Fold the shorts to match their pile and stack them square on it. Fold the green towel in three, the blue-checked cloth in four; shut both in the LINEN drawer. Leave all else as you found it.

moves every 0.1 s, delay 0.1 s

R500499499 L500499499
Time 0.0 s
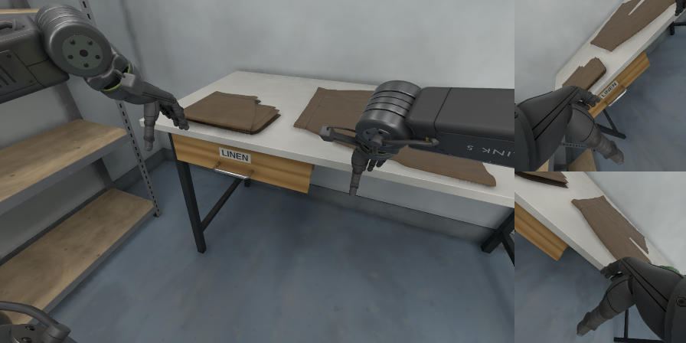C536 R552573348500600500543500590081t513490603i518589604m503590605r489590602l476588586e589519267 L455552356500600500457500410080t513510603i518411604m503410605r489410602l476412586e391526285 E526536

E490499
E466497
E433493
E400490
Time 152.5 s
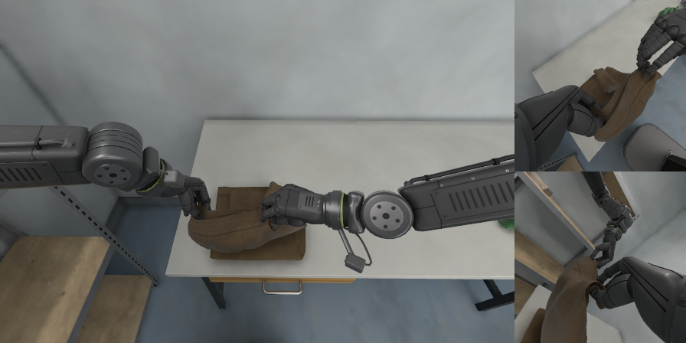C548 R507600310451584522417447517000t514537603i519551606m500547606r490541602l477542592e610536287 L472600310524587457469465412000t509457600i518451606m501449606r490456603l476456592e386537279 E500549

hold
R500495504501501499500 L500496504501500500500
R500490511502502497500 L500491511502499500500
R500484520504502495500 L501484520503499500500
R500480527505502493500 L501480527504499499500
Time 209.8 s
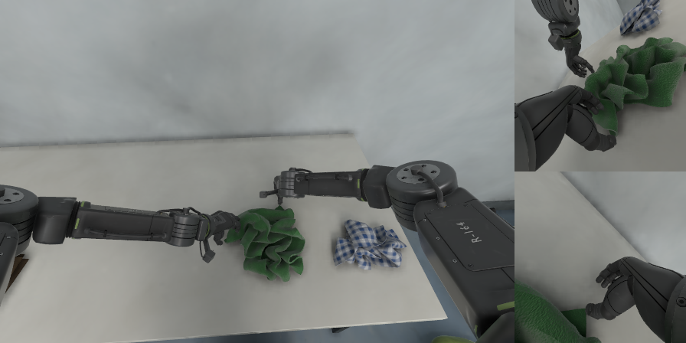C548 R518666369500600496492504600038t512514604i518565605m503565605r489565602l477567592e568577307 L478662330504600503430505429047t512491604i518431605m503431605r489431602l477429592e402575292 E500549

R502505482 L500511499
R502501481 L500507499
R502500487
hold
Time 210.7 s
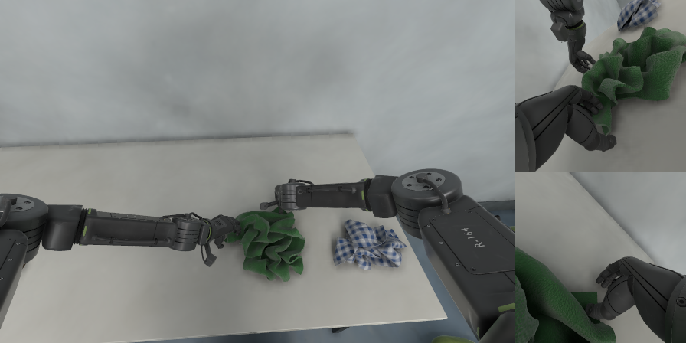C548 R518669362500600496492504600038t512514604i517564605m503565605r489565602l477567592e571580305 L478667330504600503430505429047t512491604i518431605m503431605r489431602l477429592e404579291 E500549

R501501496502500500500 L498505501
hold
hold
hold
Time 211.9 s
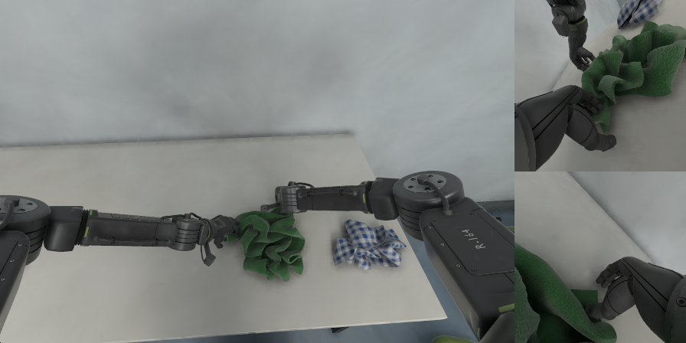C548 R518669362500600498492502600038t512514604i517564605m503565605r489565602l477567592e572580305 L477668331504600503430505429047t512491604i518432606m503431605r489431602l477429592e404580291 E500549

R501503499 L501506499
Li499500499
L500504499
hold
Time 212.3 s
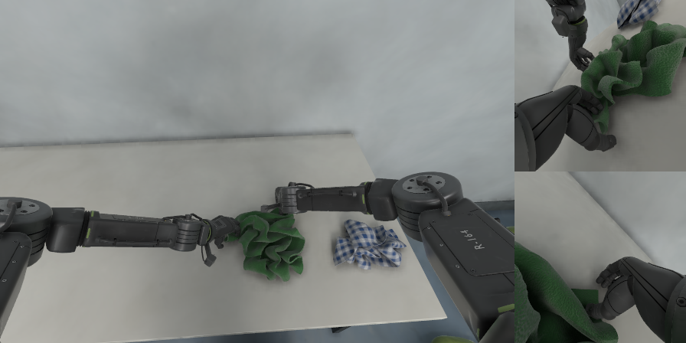C548 R519670362500600498492502600038t513514604i517564605m503565605r489565602l477567592e572581305 L478669331504600504430506429046t512491604i518432606m503431605r489431602l477429592e404581291 E500549

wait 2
Rt500502500i500499500m500499500r500495500l500496500 Lt500497500i500502500m500501500r500505500l500505500
R501501499t501510499i500495500m500497500r500494500l500494500 L500503500t501488499i500506500m500503500r500507500l500507500
R501501498t500503500i500497500m500496500r500497500l500497500 Lt500495500i500504500m500504500r500504500l500503500
R501501498t501512498i500495499m500497499r500496500l500496500 L500503500t501489499i500507500r500504500l500503500
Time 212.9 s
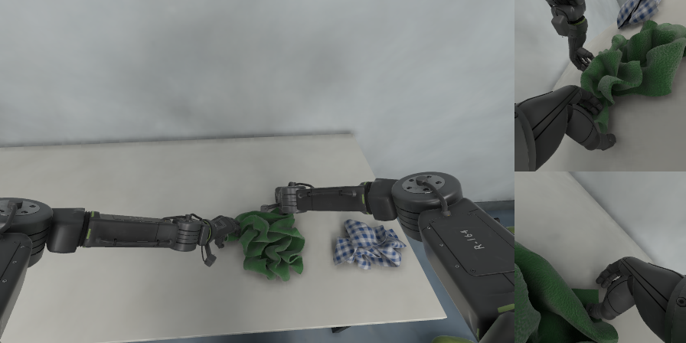C548 R519670362500600498492502600037t512515604i517564605m503564605r489563602l477565592e572581305 L478669332504600504430506429044t513489604i517432605m503432605r489433602l477432592e405581291 E500549

Rt500500501i500499500m500498500r500499500l500499500 L500503500t500501501i500501501r500502500
R500501498t500505500i500497500m500498500r500496500l500495500 L500503500t500499501i500504501m500505501r500503500l500504500
R500501498t502519494i500489498m500494499r500496500 L500503500i500504500m500504500
Rt504534484i500480494m500489496r500495500l500495500 L500503500t500496500i500505500m500505500r500504500l500504500
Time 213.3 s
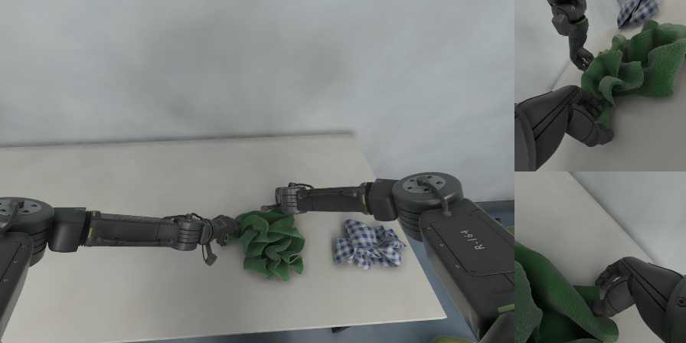C548 R519670362500600498492502600025t513522604i517559605m503560605r489558602l477560592e572581305 L478669332504600504430506429033t513482604i517436605m503436605r489438602l476437592e405581291 E500549

R501501498t505534481i500480492m500488496r500496500l500496500 L500503500i500505500m500506500
Rt503521488i499485494m500491497r500495500l500495500 L500503500t500495500r500505500l500504500
R500499497t502519490i499486495m500492499e499497502 Li500505500m500505500
R500499497t503519489i499484494m501492498r500497500l500497500 L500503499t499496500i500505500m500506500r500504500l501504500
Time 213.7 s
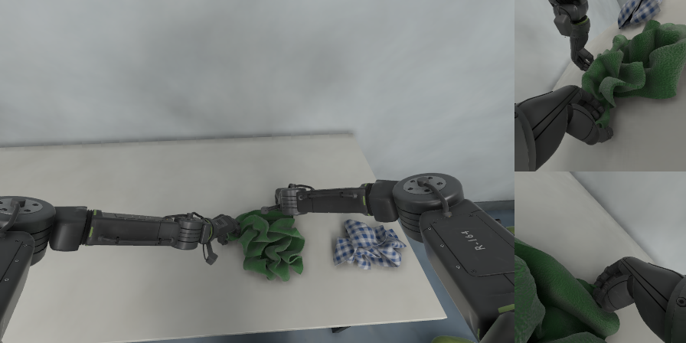C548 R519671361500600498492502600000t514539599i518550603m503552603r489553602l477554592e572581305 L478669332504600504430506429025t513478604i517440605m503441606r489443602l476441592e405581291 E500549

Rt503519489m501491497r500497500l500497500 Li500505500
R500500498i499483494m501491497r500497500l500496500 L500503500t500496500i500505500m500506500r500504500l500505500
R500500498r500497500 L500504500i500505500
R500500497t503523486i500480492m500490496 Lt500495500i500506500m500506500r500505500l500505500
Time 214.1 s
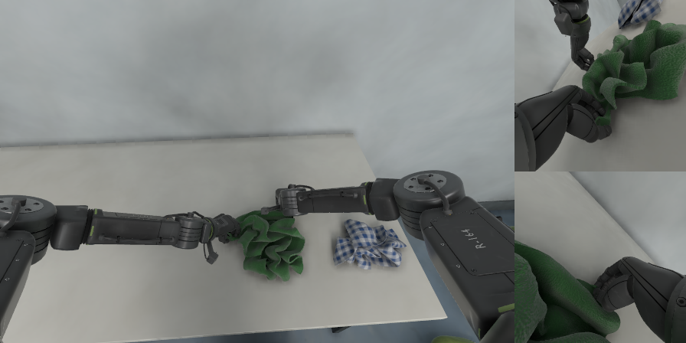C548 R519670360500600498492502600000t514539600i517551604m504551604r489549602l477551592e572580305 L479669333504600504430506429018t512475605i517443605m503446606r489446602l477445592e406581292 E500549

Rt504525484i501479490m500489495r500498500l500498500 L500504499i500506500
R500500497i501478490r500498500 L500504499t501490497i500506498m500504498r500504500l500504500
Rt502526483m501489496 L500504499t503472489i500515495m501509496r500504500l500504500
Ri498477489m501491496r500498500l500499500 L500504500t506460477i499522490m501512494r500504500l500504500
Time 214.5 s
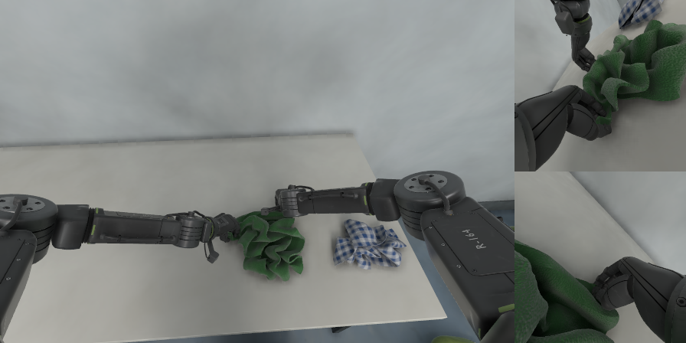C548 R519670360500600498492502600000t517541600i519551605m503548604r489546602l477547592e573580305 L479669333504600504430506429012t512473605i517447606m503450606r489452602l477451592e406581292 E500549

Rt502525483i500476489m501491496l500499500 Lt507462475i499522489m501512494
R501501499m501491496l500498500 Lt507465476i497520490
Ri500475489r500499500 L500503498
Rt501525482m501494497r500499500
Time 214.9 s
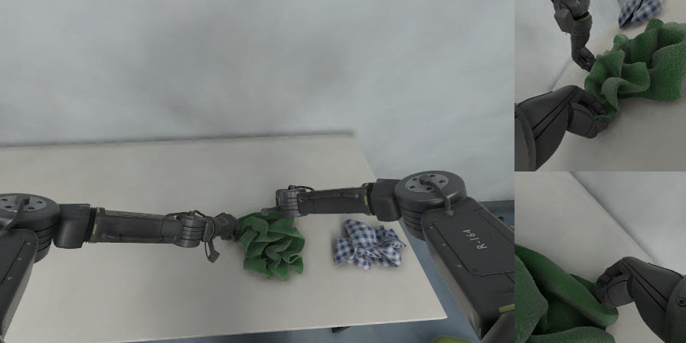C548 R519670359500600498492502600000t517543600i517552605m503543602r489544602l476546592e573580305 L479669334504600504430506429001t512465603i519451604m504452605r489455603l477454592e406581293 E500549

Ri499474488 Li496520490m500513494
R501501499m501495498r500499500l500499500 Lr500502499
Rr500499500 Li496521490l500501500
Rt501525482i498474488
Rr500499500
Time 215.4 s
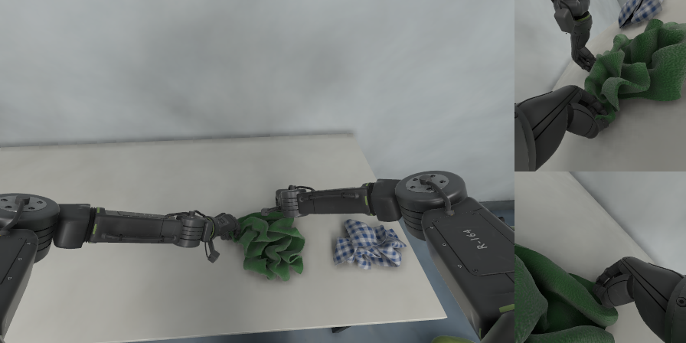C548 R519670359500600498492502600000t518543599i518551606m504539601r489542602l476544592e573580305 L479669334504600504430505429001t513464603i519451604m505452605r489456602l477455592e406581293 E500549

R500500499l500499500
R501496501i498473488m500497499r500499500 L499498499500502500500
R501490503i498473487 L497493499500505500500
R503482506501500500500t501526481i498472487r500499500 L495485499500509500500
R505475507502500500500l501499500 L494477499500512500500
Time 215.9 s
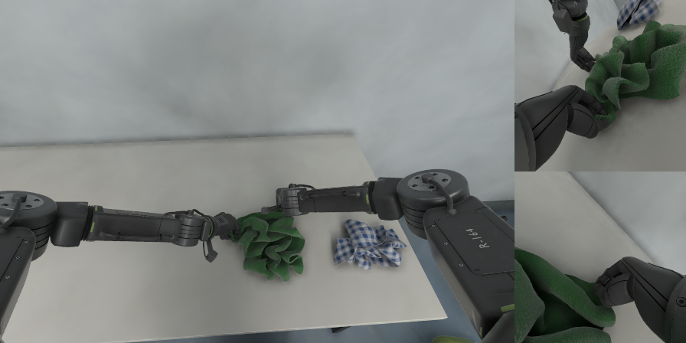C548 R519668360500600498492502600000t518544599i517551606m504538601r489541602l476543592e574579305 L479668333504600504428506431001t513464603i519450605m505452605r489457602l477455592e406580292 E500549

R506471506502499500500m500497499r500499500 L493472499500513500500
R507471504i499471486 L492471500500513500500
R510471503500497500500t501526481m500498499r500499500e512478503 L492471501501512499500
R511472503500496500500l500499500 L492472502501511499500
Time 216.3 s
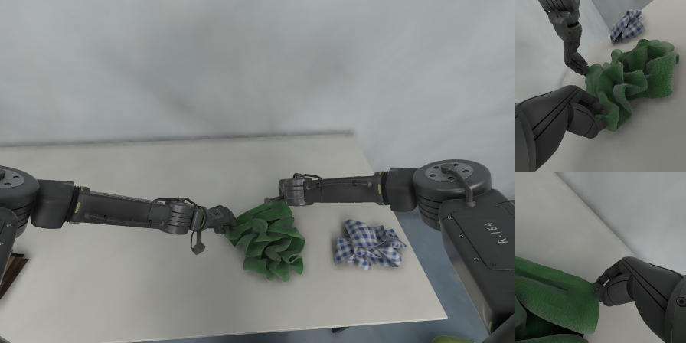C548 R521660362500600500491500600000t518545600i517551606m504536601r489540602l477542592e578574306 L477660333505600504419506442001t513464603i519450605m505452605r489457602l477455592e404568295 E500549

R512475502500496500500 L492475503501510499500m499513494
R511478501500497500500i499470486m500499499r500499500 L493478503500509499500
R509483500500497500500 L495483502500507499500i498522490
R508487500t501526480 L496487502500505499500t506465476
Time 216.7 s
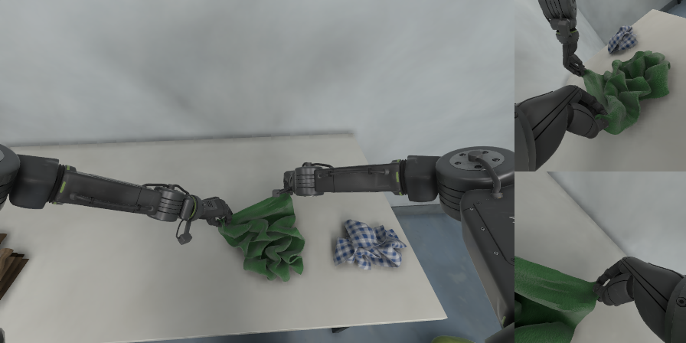C548 R525650363500600500486500599000t518545600i517552607m504535600r489539602l477541592e583567306 L474650335507600504412508454001t513464603i518450605m504452606r489456602l477455592e404557298 E500549

R505492499l500499500 Lm500514493
Rt501527480 L499496500i499523489
hold
Ri498469485
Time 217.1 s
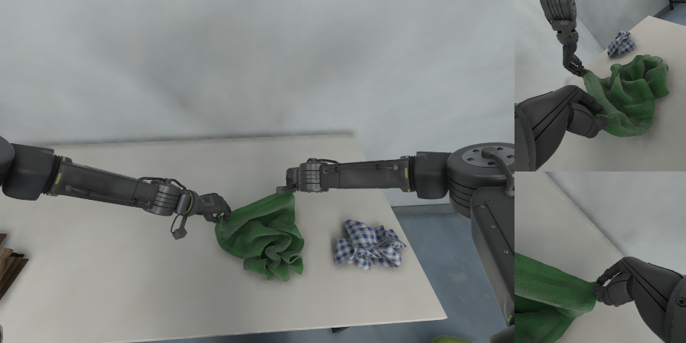C548 R526648363500600500485500599000t518545600i517552607m504535600r489539602l477540592e585565305 L473648335508600504410509457001t513464603i518450605m505451606r489457602l477455592e404552298 E500549

Rm500499500r500499500 Ll500501500
hold
hold
Rt500527479i497468485
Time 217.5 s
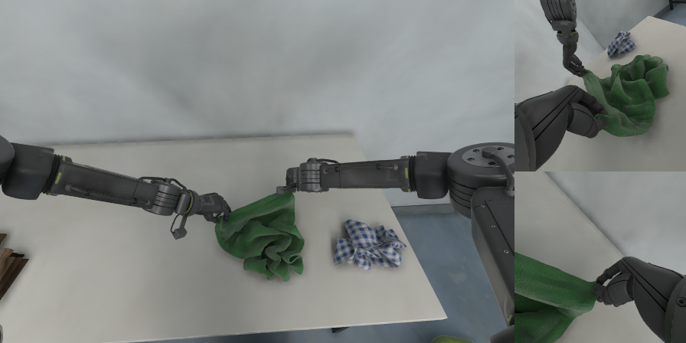C548 R526648363500600500485500599000t519545600i518552607m504534600r489538602l477540592e585565305 L473648335508600504410509457001t513464603i518450605m506451606r489457602l477456592e405552298 E500549

R500499499m500499500 L499499499
R500494499500499501500 L499494500500500499500
R500487498t500528479 L497487502500499498500
R500478497500498502500 L496478504499499497500
R499471495500498502500e508482499 L494471505499498496500
R499467494500497503500i497467484m500499499e510478498 L493467506499498495500
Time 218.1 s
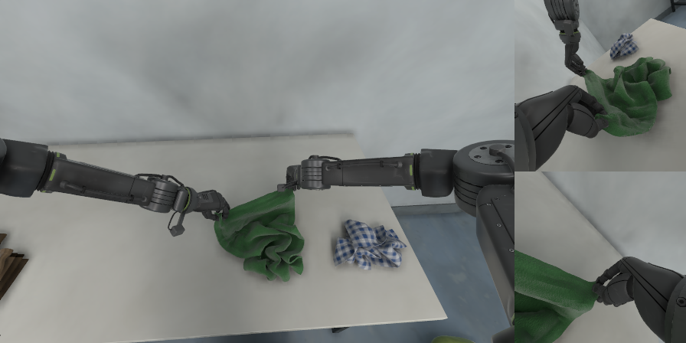C548 R526644363499600500484500599000t519545601i518552607m504533600r489538602l477540592e587563305 L472644336510599504411511456001t513464603i518450605m506451606r489457602l477456592e404549298 E500549

R498465494499497503500t500529478 L493466507499498494500
R498465494499497503500 L493466507499498494500
R498464494499497503500 L493466507499498494500e493479491
R498465494 L493465506499497495500e491482489
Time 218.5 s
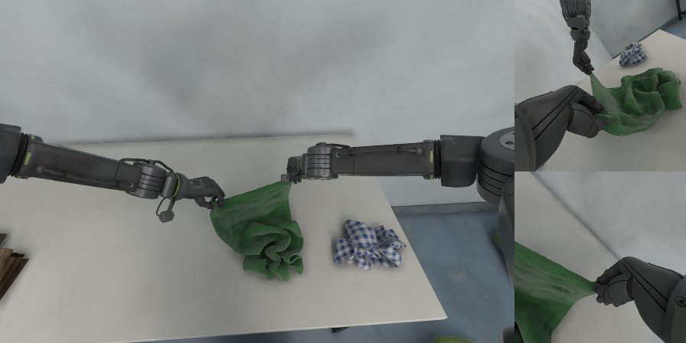C548 R525633361496600499481500598000t519545601i518553608m504533599r489538602l477540592e591555304 L470632339517599503413516454000t513464603i518450605m506451606r489457602l477456592e402540296 E500549

R498465494499498503500 L493465506499498495500e490484488
R498465493499498503500 L493465506499498495500e491484488
R498465492499498504500 L493465506498498496500e493484489
R498465491499498504500 L493465505498498496500e492486488
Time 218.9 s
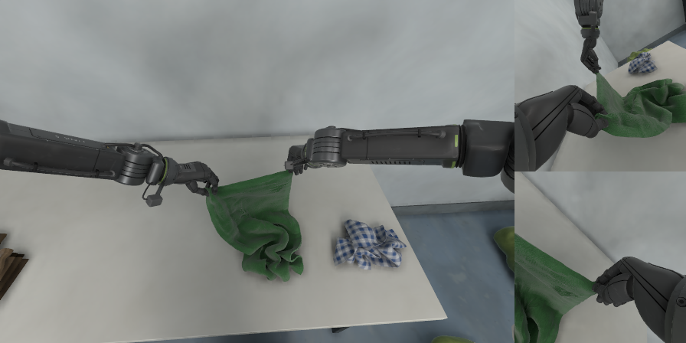C548 R524621360492600498478500598000t519545601i518553608m504533599r489538602l477540592e595549302 L468620341523597503415521451000t513463603i518450605m506451606r489457602l477456592e398534291 E500549

R498464492499499504500 L493465505498498496500e492488488
R497464492499499503500 L493465505499499496500e493488488
R497465492499499503500 L493465505499499497500e495487489
R497465492499499504500 L493465505499499497500r500501500e496488490
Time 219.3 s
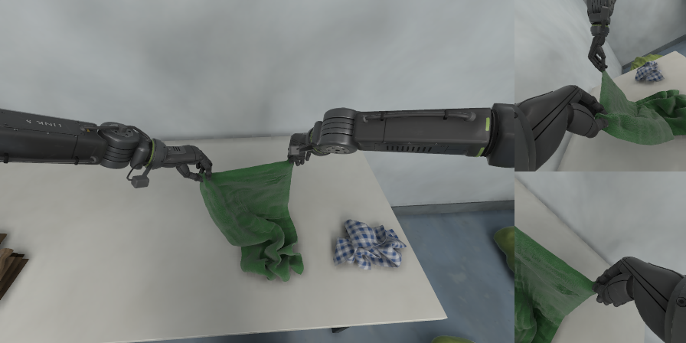C548 R524610357488599497477500597000t519545601i518553608m504533599r489538602l477540592e598542299 L466610343527596501417524449000t513463603i518450605m506451606r489457602l477456592e395528286 E500549

R498465493499498504500 L494465506498498496500e496488490
R498465495499499503500 L495465506498498497500e498488492
R498465496499499503500 L496465506498498498500e500487493
R498465496 L496465506498499498500e500488493
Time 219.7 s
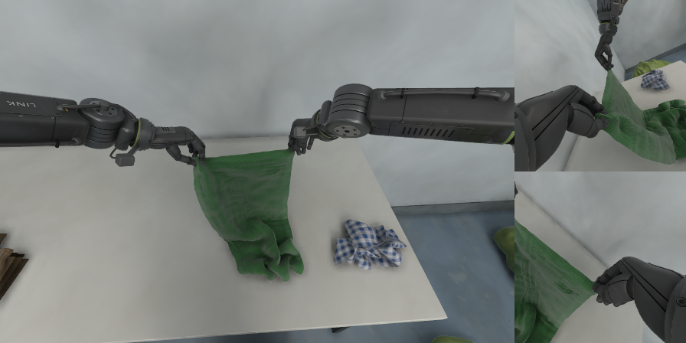C548 R522596355484599496475500597000t519545601i518553608m504533599r489538602l477540592e600537297 L463596346532595500419527447000t513463603i518450605m506451606r489458602l477456592e394524282 E500549

R498465497499500503500 L496464506498499498500e499491493
R498464497 L496464506498499499500e498495494
R498465497500500503500 L497464506498499499500e497497494
R498465497500500502500 L497465505498499499500e497499496
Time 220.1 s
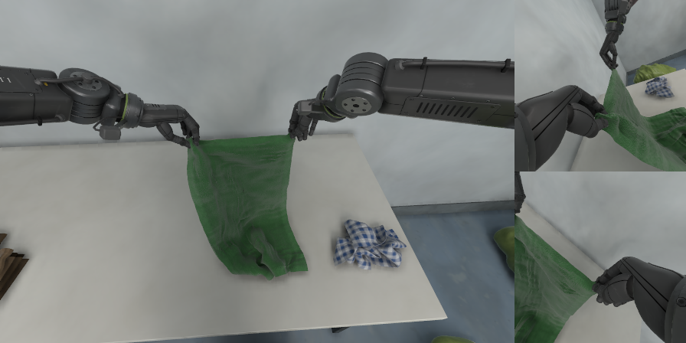C548 R521584354481598495475500597000t519545601i518553608m504533599r489538602l477540592e601532295 L462584348534594498421527445000t513463603i518450605m506451606r489458602l477456592e393520279 E500549

R499465498500500502500 L497465506498499499500e497501497
R499468498499500502500 L497468505498499499500e498501498
R499472499 L498472505499499499500e499502500
R499478499 L499478503499499499500e500502501
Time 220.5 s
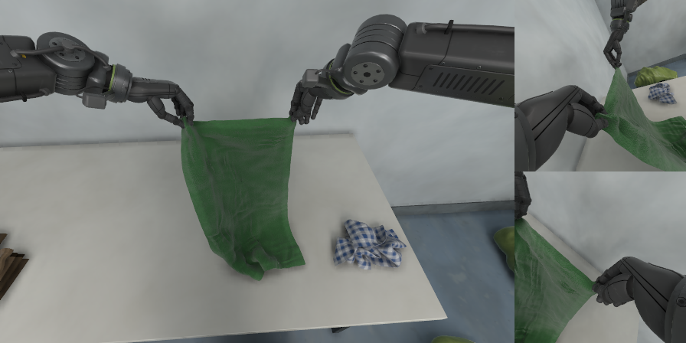C548 R520572354478597495475500597000t519545601i518553608m504533599r489538602l477540592e601527293 L461572351535594496422527444000t513463603i518450605m506451606r489458602l477456592e392520278 E500549

R500484499500500501500 L499484502e500502501
R500490498 L499490501
hold
hold
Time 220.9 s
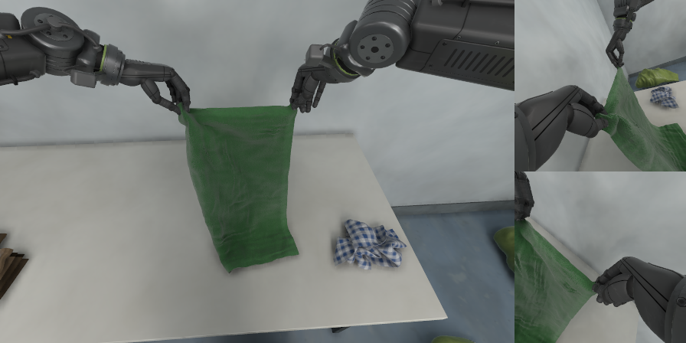C548 R520566354477597494475500597000t519545601i518553608m504533599r489538602l477540592e601525292 L460566352535593495422527443000t513463603i518450605m506451606r489458602l477456592e392520277 E500549

hold
hold
hold
hold
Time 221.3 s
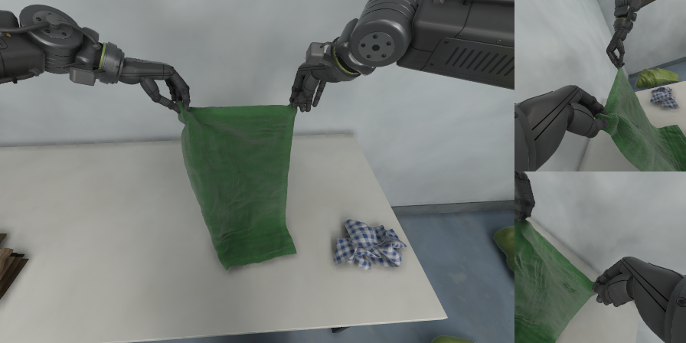C548 R520565354477597494475500597000t519545601i518553608m504533599r489538602l477540592e601525292 L460565352536593495422527443000t513463603i518450605m506451606r489458602l477456592e392520277 E500549

hold
hold
hold
hold
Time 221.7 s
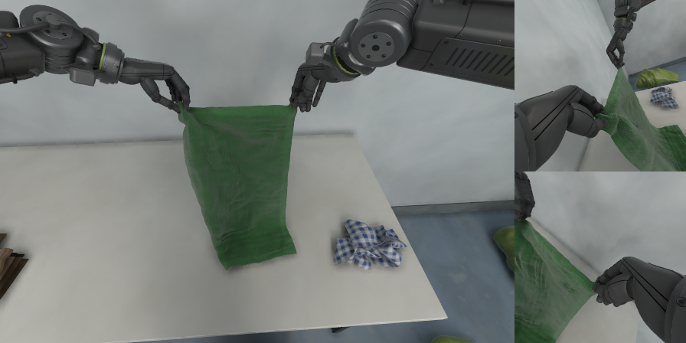C548 R520565354477597494475500597000t519545601i518553608m504533599r489538602l477540592e601525292 L460565352536593495422527443000t513463603i518450605m506451606r489458602l477456592e392520277 E500549

R501498500 L500498499502497499500
R501496501 L500496499504495498500e493505495
R501494502 L500494500508491497500e489507490
R500492502 L499493501510489496500
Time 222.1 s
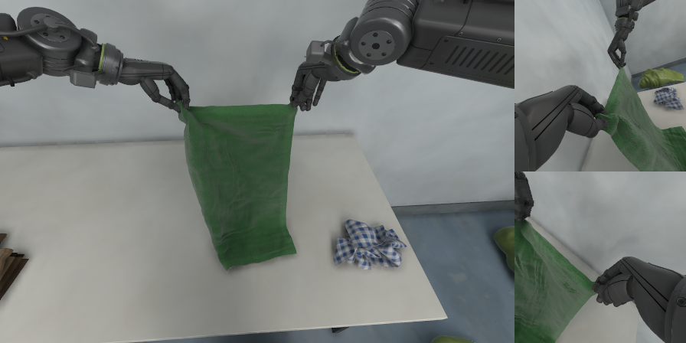C548 R520565354477597494475500597000t519545601i518553608m504533599r489538602l477540592e600525292 L460565352537593499425530441000t513463603i518450605m506451606r489458602l477456592e391520276 E500549

R500491503 L499491501512487495500
R500490504 L500491501513487495500
R501490504 L500491501513487495500
R501490504 L501491502513487495500m498516492
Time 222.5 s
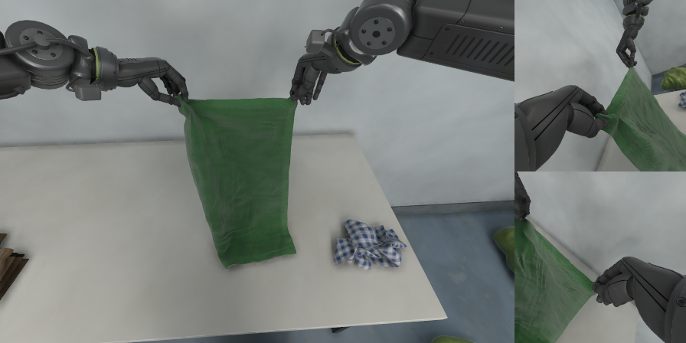C548 R520562356477597494475500597000t519545601i518553608m504533599r489538602l477540592e600524293 L460562354541590518436542436000t512463602i518450605m506450606r489458602l477456592e387521271 E500549

R502490504 L500490502512487495500
R501491504 L501490502512487494500
R502491504501500501500 L501490502512487494500e502491495
R501491503502500501500 L500491502511487496500i498524488e499498497
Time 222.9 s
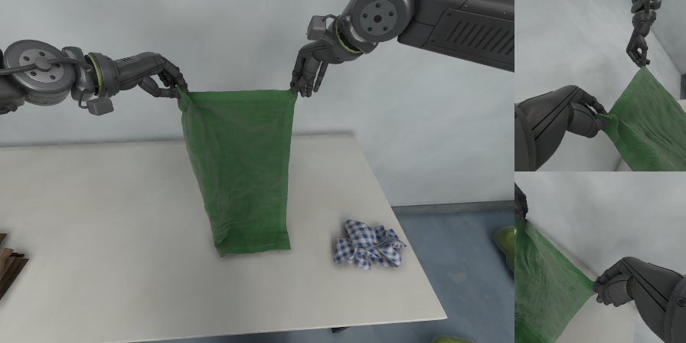C548 R520559358477597494475500597000t519545601i518553608m504533599r489538602l477540592e598524294 L461559356542582538449556434000t511463602i518449606m500451606r489459602l477456592e386518267 E500549

R501491503 L498493502510487497500
R501490504503501500500 L499493502510487497500
R501489505503501500500 L499491503511486496500e495516504
R501489505503501500500 L500490503511486495500e495518506
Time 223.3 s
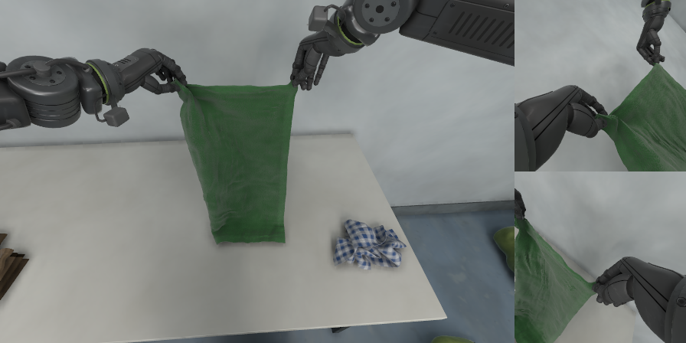C548 R520556360476597497475497597000t519545601i518553608m504533599r489538602l477540592e598523294 L460556358539575554462566436000t511462602i518449606m500451606r489458602l477456592e385519266 E500549

R502489505 L500489504508485496500e499512508
R502488505502501501500 L501488505501485497500e506498509
R502488505502501501500 L501487505495484499500e513485510
R502488504503501501500 L502486506491484500500r501501500e517478510
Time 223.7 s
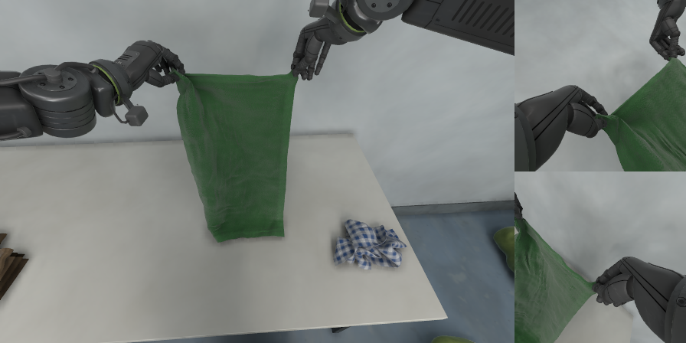C548 R520552362475597499476495597000t519545601i518553608m504533599r489538602l477540592e597522294 L460552360531569565477572435000t511462602i518449606m500451606r489458602l477456592e385522268 E500549

R503487505 L502486506490484500500e519476510
R502487505502500500500 L502486506490484500500t508466477e520478511
R502487505502500500500 L501486506490483500500e520480511
R501487505502501500500 L501485506490483500500l500501500e520483512
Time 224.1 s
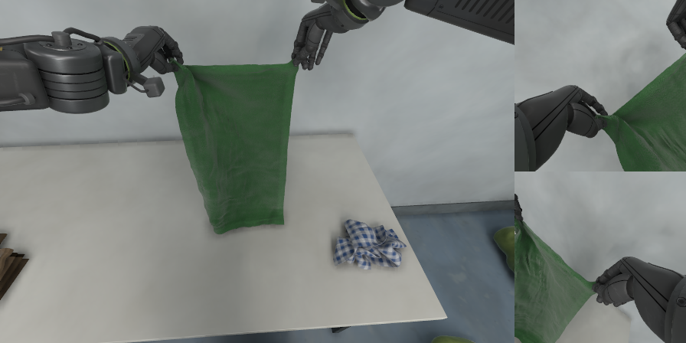C548 R520548364474597502477492597000t519545601i518553608m504533599r489538602l477540592e596521294 L460548362519576561491564424000t511462602i518449606m500451606r490458602l477456592e390514271 E500549

R502487505502501500500 L501485506489484499500i498525488e519487513
R502487506502501500500 L501485507489485497500t508466476e517491513
R502487506 L500486507488486495500m504516492e516492512
R502487506502500500500 L500486507488487493500
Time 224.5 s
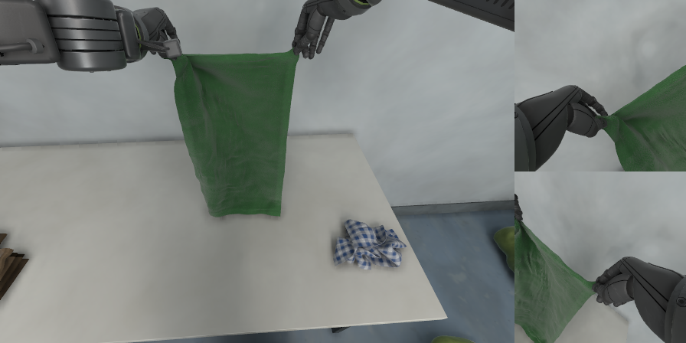C548 R520543367474597504477490597000t519545601i518553608m504533599r489538602l477540592e594519294 L460543365510584554507553416000t511463603i518450606m500451606r490459602l477457592e396509275 E500549

R501486506502500501500 L500485507488488492500
R501486505502501501500 L500485508488488492500
R501487505 L501485507489488493500
R502488504502501500500 L501487506490489494500
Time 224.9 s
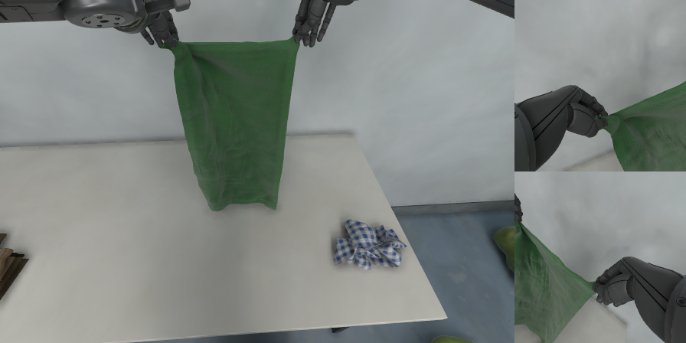C548 R520539369473596506478488597000t519545601i518553608m504533599r489538602l477540592e592518295 L460539367511590542524539411000t512463603i518450606m504451607r490459602l477457592e402506278 E500549

R502490504 L501489505492491495500
R502492503e496496500 L500491503494494495500
R501495501 L500494502496496497500
L500496500498498498500
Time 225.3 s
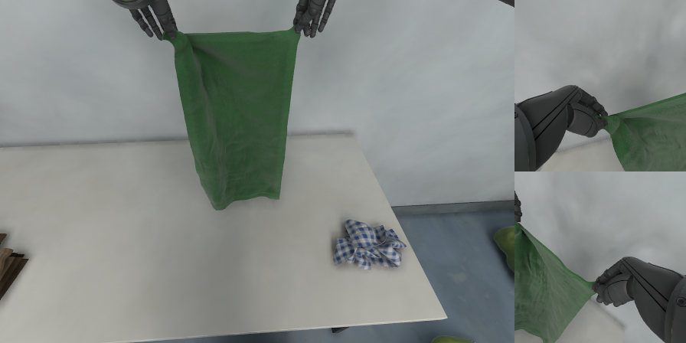C548 R520536371473596507478487597000t519545601i518553608m504533599r489538602l477540592e591517295 L460536369513593535535528411000t512463603i518450606m504451607r490459602l477457592e406503280 E500549

hold
hold
hold
hold
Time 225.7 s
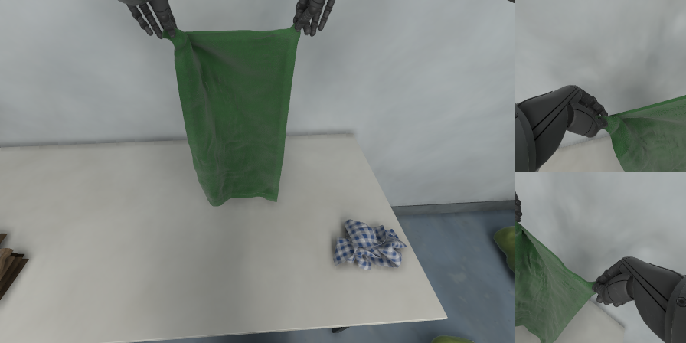C548 R520535371473596507478487597000t519545601i518553608m504533599r489538602l477540592e591516295 L460535369513593534537527411000t512463603i518450606m504451607r490459602l477457592e407503280 E500549

hold
hold
hold
hold
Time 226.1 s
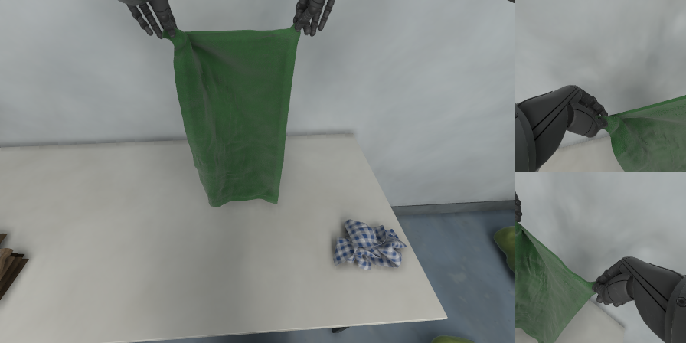C548 R520535371473596507478487597000t519545601i518553608m504533599r489538602l477540592e591516295 L460535369513593534537527411000t512463603i518450606m504451607r490459602l477457592e407503280 E500549

hold
hold
hold
hold
